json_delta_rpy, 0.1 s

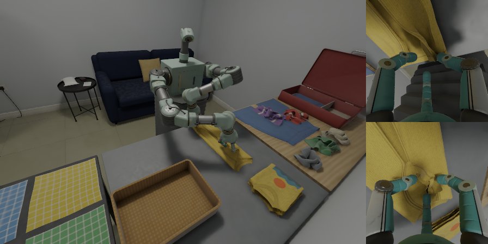R 590 8 841, 7 40 -91, 77 56 31, 44, tips 0 -30 146, 26 15 146, -26 15 146. L 295 -35 839, 1 34 -94, -2 -94 -34, 44, tips 0 30 146, 26 -15 147, -26 -15 147. Base. Camera 946 -623 1492, -64 47 -61, 54 84 8

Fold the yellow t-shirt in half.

{"right": {"position": {"x": -0.1, "y": 4.9, "z": -0.1}, "grip": 0.30, "thumb": {"thumb_x": 0.0, "thumb_y": 1.5, "thumb_z": -0.2}, "index": {"index_x": -2.0, "index_y": -0.9, "index_z": -0.5}, "middle": {"middle_x": 2.7, "middle_y": -1.5, "middle_z": -0.6}}, "left": {"position": {"x": -0.3, "y": 2.8, "z": -0.1}}}
